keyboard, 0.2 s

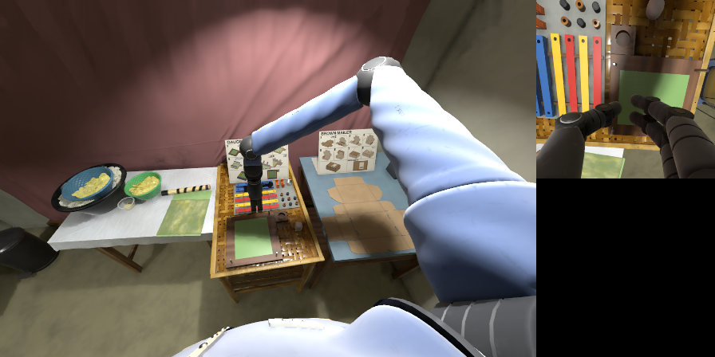R -63 754 539, 0 100 0, 15 0 -99, 12, tips 0 -17 176, 15 17 178, -15 17 178. Base. Camera 933, 0 72 70, 100 0 0

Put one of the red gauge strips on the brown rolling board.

> a1 f2 w39 e1
